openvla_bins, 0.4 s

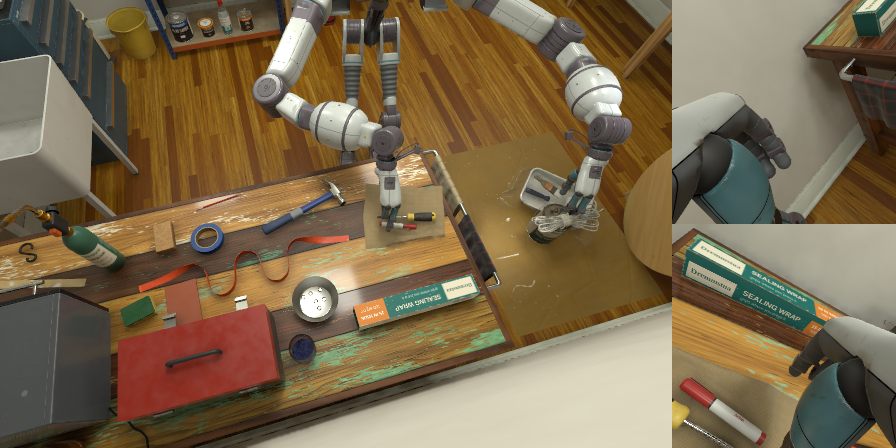R 177 -46 1239, -1 48 88, 0 88 -48, 80, tips 22 -10 153, 21 125 154, 8 55 93. L 789 -83 1241, -1 46 89, 14 -88 46, 50, tips 21 -23 153, 30 -93 154, 6 -93 155. Base. Camera 1192, 0 -44 -90

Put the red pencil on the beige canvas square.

67 122 132 128 124 118 113 128 139 128 128 117 128 128 128 128 128 128 128 128 128 128 108 128 128 128 128 128 128 128 128 128 128 128 128
